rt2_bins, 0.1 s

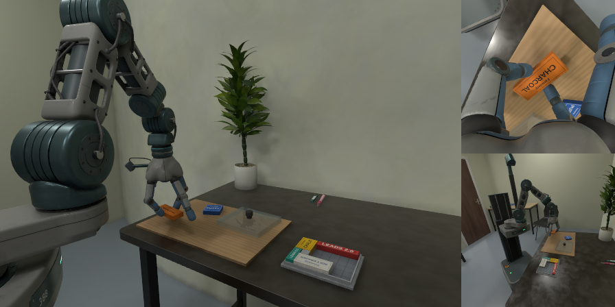R 406 331 62, 4 4 -100, 90 43 6, 33, tips 0 -25 157, 112 0 147, 0 27 157, -112 0 148. Camera 313 -456 355, 35 92 -17, 93 -36 -2

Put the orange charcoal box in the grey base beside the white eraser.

0 140 114 136 138 118 115 227 128 128 128 126 128 129 128 128 128 130 128 129
